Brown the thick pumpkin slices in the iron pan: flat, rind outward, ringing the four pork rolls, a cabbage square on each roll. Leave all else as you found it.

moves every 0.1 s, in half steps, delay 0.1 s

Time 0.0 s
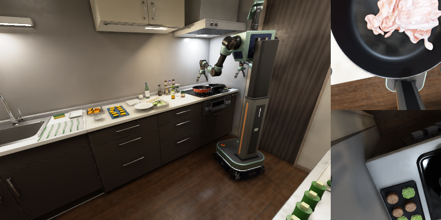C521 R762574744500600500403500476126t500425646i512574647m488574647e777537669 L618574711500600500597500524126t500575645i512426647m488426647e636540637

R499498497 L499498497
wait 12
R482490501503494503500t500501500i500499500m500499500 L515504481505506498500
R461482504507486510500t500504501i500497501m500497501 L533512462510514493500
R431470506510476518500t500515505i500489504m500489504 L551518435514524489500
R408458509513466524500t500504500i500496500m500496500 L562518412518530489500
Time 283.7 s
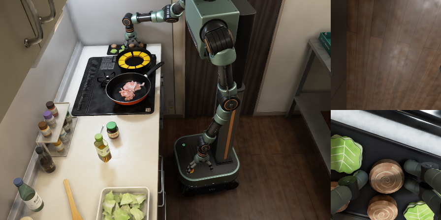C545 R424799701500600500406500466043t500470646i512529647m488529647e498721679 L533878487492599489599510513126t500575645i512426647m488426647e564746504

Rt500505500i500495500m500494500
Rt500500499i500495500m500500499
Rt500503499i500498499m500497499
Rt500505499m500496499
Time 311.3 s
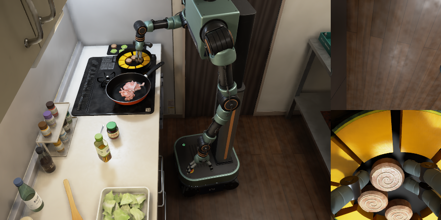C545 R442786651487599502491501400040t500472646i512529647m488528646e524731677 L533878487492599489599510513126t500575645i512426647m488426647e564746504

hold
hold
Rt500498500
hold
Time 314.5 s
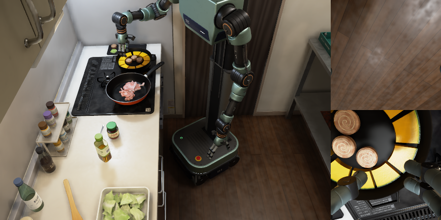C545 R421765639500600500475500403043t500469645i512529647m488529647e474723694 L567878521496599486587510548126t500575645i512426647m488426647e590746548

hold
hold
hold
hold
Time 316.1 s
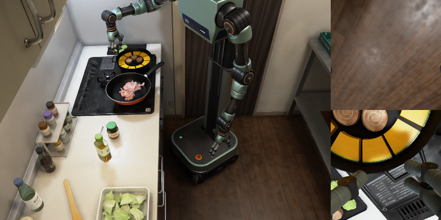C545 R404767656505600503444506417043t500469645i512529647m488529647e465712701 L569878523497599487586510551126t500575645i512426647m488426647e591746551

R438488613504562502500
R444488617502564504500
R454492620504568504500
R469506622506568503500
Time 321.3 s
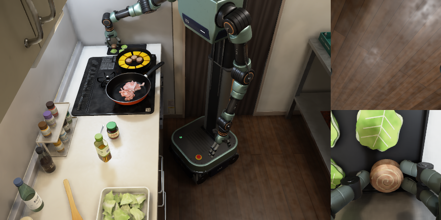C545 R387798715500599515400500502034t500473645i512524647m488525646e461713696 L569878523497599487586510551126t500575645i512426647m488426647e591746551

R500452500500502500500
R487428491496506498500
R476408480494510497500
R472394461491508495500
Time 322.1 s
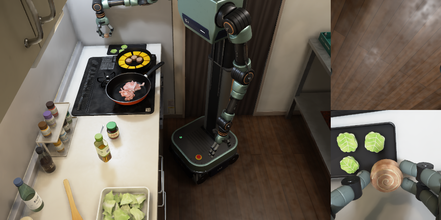C545 R380766701505600507400505505034t500474645i512524646m488525646e457702701 L568878523497599487586509551126t500575645i512426647m488426647e591746551

R524446387494476497500
R536458382496472498500
R546468382496470500500
R560474385494468503500
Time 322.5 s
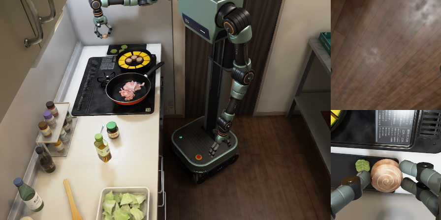C545 R385754677506600504401506487034t500474645i512524646m488525646e457703699 L569878523497599487586510551126t500575645i512426647m488426647e591746551

R571480390494468503500
R578482399494470503500
R584484404492472503500
R589486412492474503500
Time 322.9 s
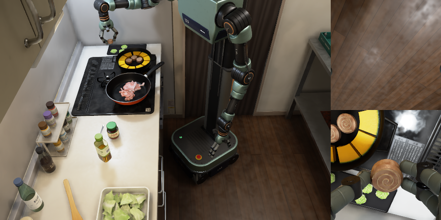C545 R399750652502600502407503463034t500474645i512524646m488525646e459708699 L569878523497599487586510551126t500575645i512426647m488426647e591746551

R586488424492476503500
R569490446492480501500
R547492467494488501500
R524496483
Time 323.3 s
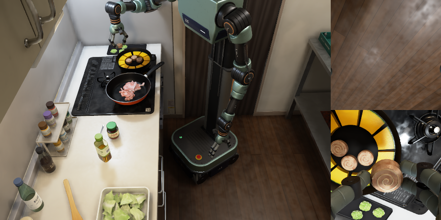C545 R416747636500600497415498447034t500474645i512524646m488525646e463713698 L569878523497599487586510551126t500575645i512426647m488426647e591746551

hold
hold
hold
hold
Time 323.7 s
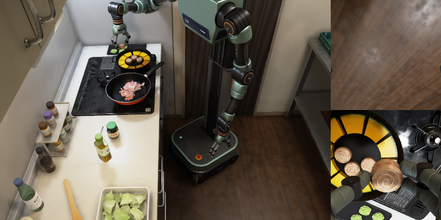C545 R419747634500600495416498446034t500474645i512524646m488525646e463714697 L569878523497599487586510551126t500575645i512426647m488426647e591746551

R502496500500498500500
hold
B500502503
B497505511
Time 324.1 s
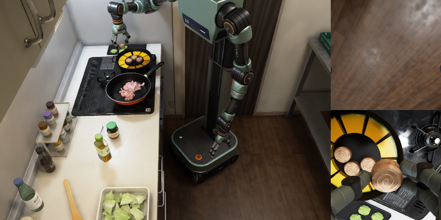C545 R419747634500600495417498445034t500474645i512524646m488525646e463714697 L569878523497599487586510551126t500575645i512426647m488426647e591746551

R504498500 B495507519
B496506516
hold
hold
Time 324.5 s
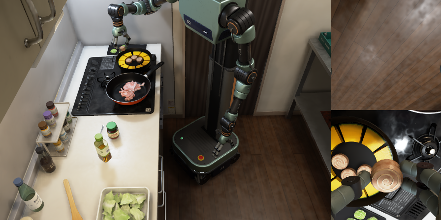C545 R421747627500600495419498441034t500474645i512524646m488525646e462714692 L575878522497599487583510554126t500575645i512426647m488426647e595746551

hold
hold
hold
hold
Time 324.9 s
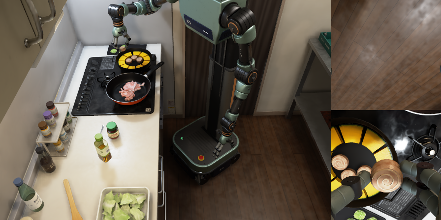C545 R420747627501600495419498441034t500474645i512524646m488525646e462714692 L574878522498599486583509554126t500575645i512426647m488426647e595746551

hold
hold
hold
hold
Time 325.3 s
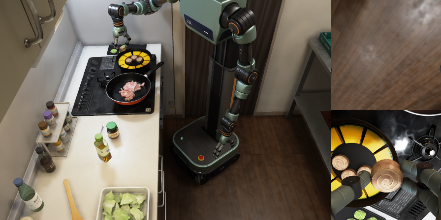C545 R421747627500600495419498441034t500474645i512524646m488525646e462714692 L575878522497599487583510554126t500575645i512426647m488426647e595746551

hold
hold
hold
hold
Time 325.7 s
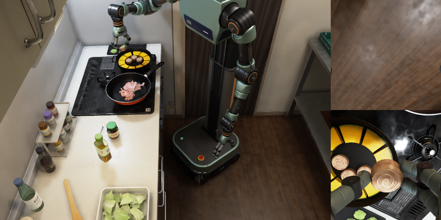C545 R421747627500600495419498441034t500474645i512524646m488525646e462714692 L574878522497599487583510554126t500575645i512426647m488426647e595746551

R509512505502508500500
R515532512506518501500
R527556523512530503500
R540574532514540502500
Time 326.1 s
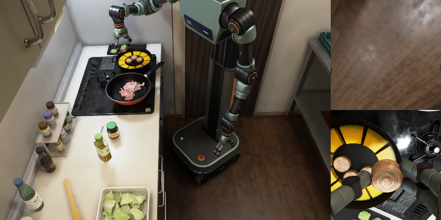C545 R422750629500600498415499447034t500474645i512524646m488525646e464715693 L575878522497599487583509554126t500575645i512426647m488426647e595746551

R548578539517544504500
R551574541517542506500
R540552532513528507500
R526530521508514503500
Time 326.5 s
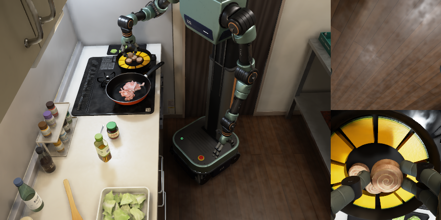C545 R431767637498599510403501476034t500474645i512524646m488525646e476721696 L575878522497599487583510554126t500575645i512426647m488426647e595746551

R515514510504506502500
R504502504
hold
hold
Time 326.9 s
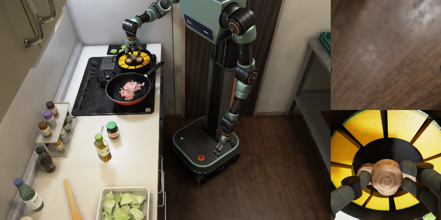C545 R435772640497599514402499482034t500474645i512524646m488525646e480722698 L575878522497599487583510554126t500575645i512426647m488426647e595746551

hold
hold
R502500500
hold
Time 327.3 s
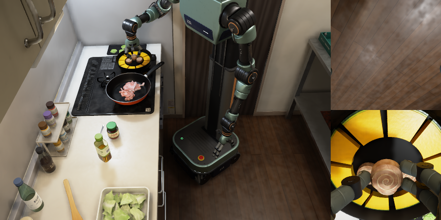C545 R435772640497599514402499482034t500474645i512524646m488525646e480722698 L575878522497599487583510554126t500575645i512426647m488426647e595746551

hold
hold
hold
hold
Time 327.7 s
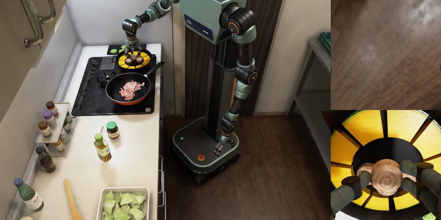C545 R435772640497599514402500482034t500474645i512524646m488525646e480722698 L575878522497599487583510554126t500575645i512426647m488426647e595746551

R500500500
R502512500
R502526500
R504536500502500500500
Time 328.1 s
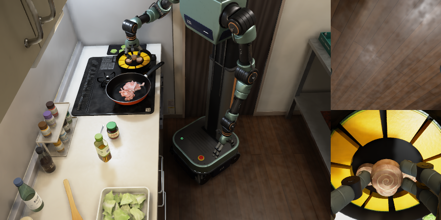C545 R434773640497599514402500482034t500474645i512524646m488525646e481723697 L575878522497599487583510554126t500575645i512426647m488426647e595746551

R502540498
R502536498
R502532500
R502524500
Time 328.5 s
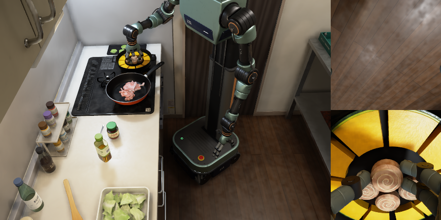C545 R435782640497599515402500482034t500474645i512524646m488525646e487730692 L575878522497599487583510554126t500575645i512426647m488426647e595746551

R502512500i500498500m500499500
Rt500501500i500499500
Rt500499500i500501500m500501500
Rt500498500i500502500m500502500
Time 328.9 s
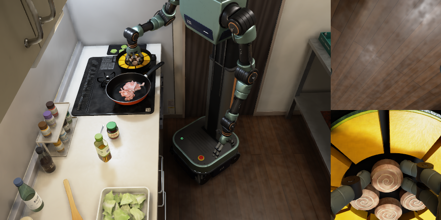C545 R435786640497599515402500482034t500474645i512524647m488525646e489732690 L575878522497599487583510554126t500575645i512426647m488426647e595746551

Rt500497500i500503500m500503500
Rt500498500i500502500
Ri500502500m500501500
hold
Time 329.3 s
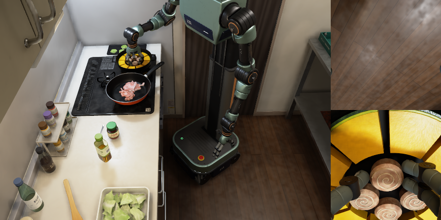C545 R435785640497599515402500482039t500471645i512527647m488528646e489732690 L575878522497599487583510554126t500575645i512426647m488426647e595746551

hold
Ri500501500
hold
Rm500501500
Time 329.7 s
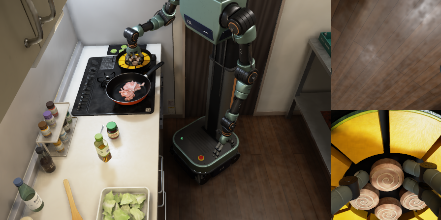C545 R435785640497599515402500482040t500471645i512528647m488528646e489732690 L575878522497599487583510554126t500575645i512426647m488426647e595746551

hold
hold
R500494500
R500486500498500500500
